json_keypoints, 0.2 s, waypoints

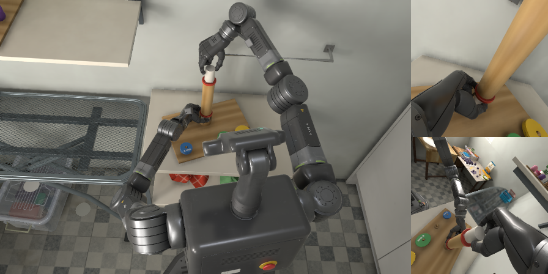R 603 -48 311, 0 0 -100, -21 98 0, 21, tips 15 22 124, 15 72 125, 6 44 74, -9 40 66, -21 39 60. L 601 -44 48, 6 -84 -55, -100 -8 0, 16, tips 15 -25 124, 15 -69 126, 7 -45 63, -10 -43 56, -22 -42 51. Base. Camera -281 202 1217, 55 -16 -82, -20 -98 6
{"right": {"points": [603.1, -48.8, 431.0, 607.3, -68.5, 310.9, 598.8, -28.4, 311.1], "thumb": [14.9, 21.8, 124.4], "index": [14.9, 71.9, 125.5], "middle": [6.0, 43.6, 74.0], "ring": [-9.4, 39.9, 65.8], "little": [-21.0, 38.7, 59.5]}, "left": {"points": [593.3, 56.6, 113.3, 583.0, -45.1, 47.8, 619.2, -42.3, 47.8], "thumb": [15.0, -25.3, 124.1], "index": [15.0, -68.7, 125.7], "middle": [6.8, -44.6, 62.8], "ring": [-10.1, -43.2, 55.8], "little": [-22.0, -42.0, 50.8]}, "base": [0.0, 0.0, 0.000]}

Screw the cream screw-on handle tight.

{"right": {"points": [603.8, -48.0, 431.7, 606.5, -59.6, 311.7, 600.2, -36.8, 311.7], "thumb": [15.9, 35.8, 121.4], "index": [16.9, 57.9, 122.5], "middle": [6.0, 43.6, 72.0], "ring": [-10.4, 40.9, 63.8], "little": [-21.0, 39.7, 58.5]}, "left": {"points": [593.6, 57.1, 113.5, 590.7, -44.0, 48.0, 611.9, -42.4, 48.0], "thumb": [19.7, -64.8, 106.1], "index": [22.7, -26.8, 104.7], "middle": [6.8, -44.6, 62.7], "ring": [-10.2, -43.4, 55.7], "little": [-21.7, -42.0, 50.7]}, "base": [-0.1, 0.1, 0.000]}
